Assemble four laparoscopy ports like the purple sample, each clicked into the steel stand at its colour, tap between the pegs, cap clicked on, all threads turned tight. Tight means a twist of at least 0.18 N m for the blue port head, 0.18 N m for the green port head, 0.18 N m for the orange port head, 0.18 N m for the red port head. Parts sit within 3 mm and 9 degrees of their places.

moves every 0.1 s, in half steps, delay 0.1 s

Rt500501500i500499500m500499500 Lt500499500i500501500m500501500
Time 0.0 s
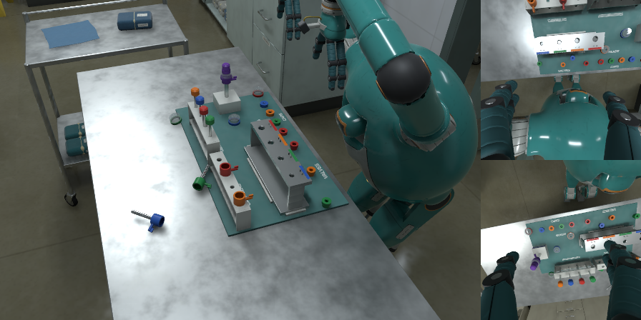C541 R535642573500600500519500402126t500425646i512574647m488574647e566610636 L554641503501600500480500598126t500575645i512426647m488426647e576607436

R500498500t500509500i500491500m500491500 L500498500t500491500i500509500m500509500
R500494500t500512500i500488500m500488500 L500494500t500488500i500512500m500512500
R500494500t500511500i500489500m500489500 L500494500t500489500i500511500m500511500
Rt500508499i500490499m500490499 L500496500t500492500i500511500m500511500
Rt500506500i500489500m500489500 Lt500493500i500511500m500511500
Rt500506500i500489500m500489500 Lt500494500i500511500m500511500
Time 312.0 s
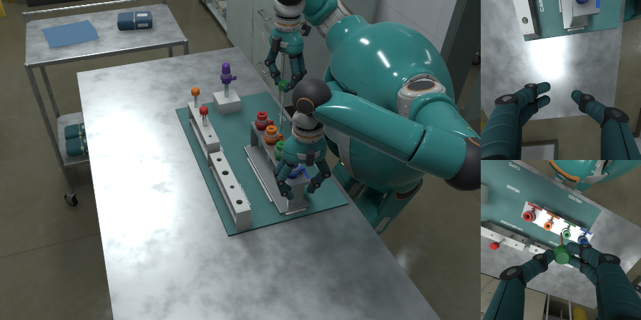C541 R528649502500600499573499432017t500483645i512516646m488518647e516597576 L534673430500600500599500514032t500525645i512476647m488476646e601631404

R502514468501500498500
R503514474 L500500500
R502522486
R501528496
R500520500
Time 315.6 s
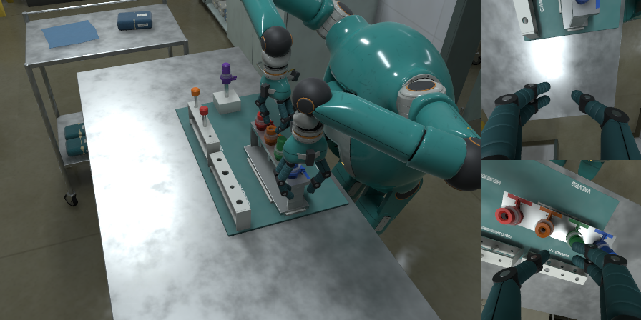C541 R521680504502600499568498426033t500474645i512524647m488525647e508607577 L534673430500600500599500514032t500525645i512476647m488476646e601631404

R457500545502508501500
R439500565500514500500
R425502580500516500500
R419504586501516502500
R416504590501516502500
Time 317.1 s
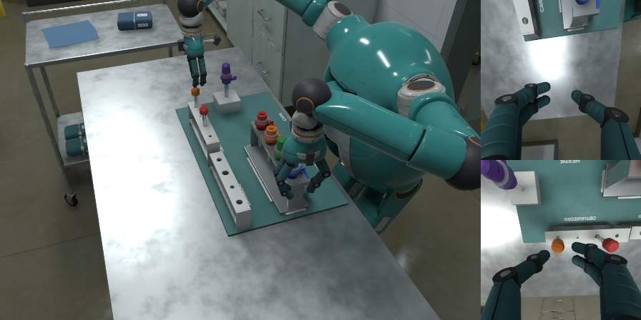C541 R465683564501600500533499405033t500474645i512524647m488525647e507618625 L534673430500600500599500515032t500525645i512476647m488476646e601631404

R495504505
hold
hold
hold
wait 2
R503518497
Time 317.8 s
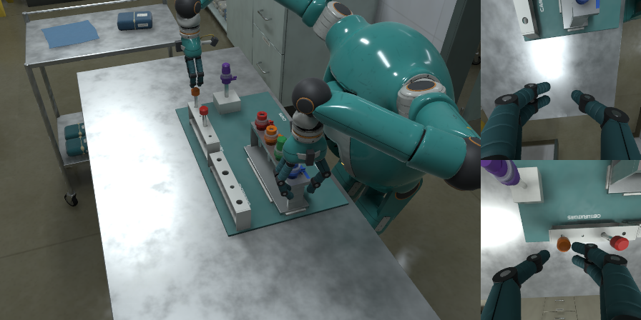C541 R465684565500600500533500405033t500474645i512524647m488525647e507619626 L534673430500600500599500515032t500525645i512476647m488476646e601631404

R506538493499502502500
R503544495499504502500
R501536498500504500500t500504500i500496500m500496500
R500522500500500500500t500509500i500492500m500492500
R502510501500496500500t500504499i500497499m500496499
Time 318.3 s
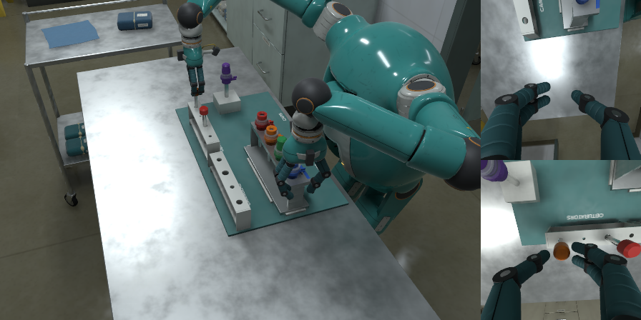C541 R465692564500600500531500405029t500476645i512522647m488523647e506622625 L534673430500600500599500514032t500525645i512476647m488476646e601631404

Rt500502500i500497500m500497500
Ri500495500m500495500
Rt500499500i500496500m500496500
Ri500495500m500495500
Rt500507498i500498499m500497499
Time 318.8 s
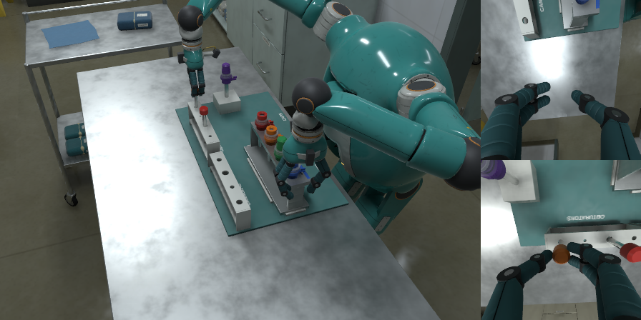C541 R465693564500600500532500405022t500478646i512517647m488517647e506622626 L534673430500600500599500515032t500525645i512476647m488476646e601631404

Rt500514496i500495498m500494498
Rt500518493i500492496m500492496
Rt500515494i500490496m500490496
R500494500t500514495i500488496m500488496
R500470500m500487496e505482495
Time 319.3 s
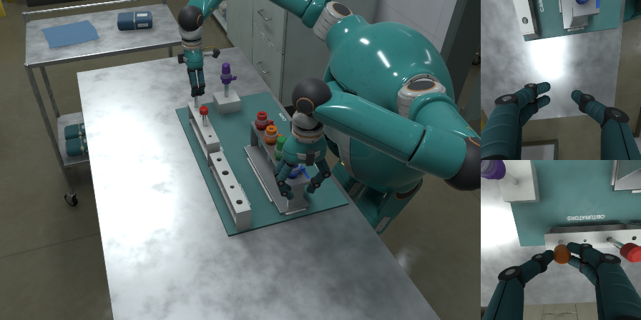C541 R465693564500600500532500405018t500482645i512517646m488517647e506622626 L534673430500600500599500515032t500525645i512476647m488476646e601631404

R500444500
R500424500
R500416500
R500414500
R505418495
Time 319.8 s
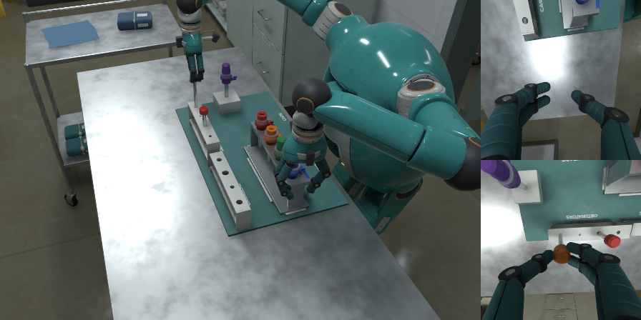C541 R465675564500600500532500405018t500482645i512516646m488516647e509615625 L534673430500600500599500515032t500525645i512476647m488476646e601631404

R529430477502494501500
R555444457502488501500
R576458441500484500500
R586466434501482498500e509468473
R591468431501480498500e509466465
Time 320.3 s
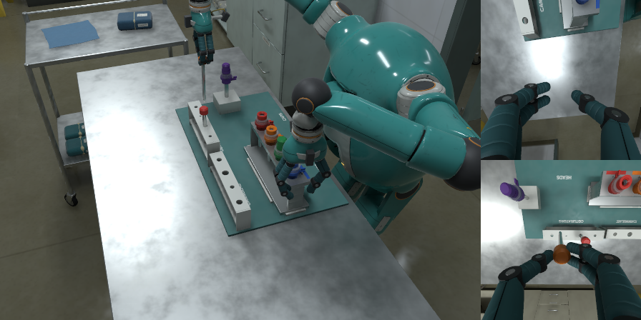C541 R478660554499600500541500409018t500482645i512516646m488516647e511607620 L534673430500600500599500515032t500525645i512476647m488476646e601631404

R591466431500480500500
R588472432501482498500
R588462432498482499500
R583472437498482499500
R573476445500484500500
